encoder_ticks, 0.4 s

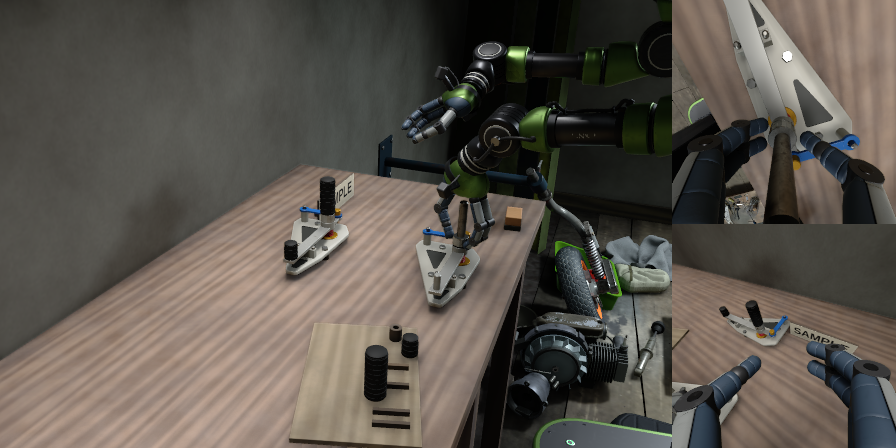R joints 8 -3 90 64 -78 27, 577 -134 212, 75 33 -57, 40 -91 0, 49, tips 0 -34 145, 12 33 146, -12 33 146. L joints -21 -5 85 11 -40 163, 452 61 73, 1 0 -100, 84 -54 1, 34, tips 0 26 145, 12 -25 147, -12 -25 147. Torso joints 829. Base. Camera 396 1188 596, 24 -88 -41, -97 -26 0
2142,2018,3069,2776,1163,2354,49,0,-34,145,12,33,146,-12,33,146,1805,1986,3018,2173,1588,3903,34,0,26,145,12,-25,147,-12,-25,147,829,0,0,2048

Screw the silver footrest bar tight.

2142,2018,3069,2776,1163,2355,50,0,-34,145,12,33,147,-12,33,146,1827,1991,3013,2292,1544,3701,25,0,22,146,12,-19,147,-12,-20,147,829,0,0,2048
